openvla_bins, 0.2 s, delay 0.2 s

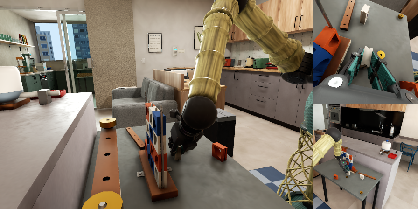R 72 153 633, -16 57 81, 96 -10 25, 22. Base. Camera 350, -3 -97 -24

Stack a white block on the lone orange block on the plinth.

131 110 124 115 165 137 29 128 128 128
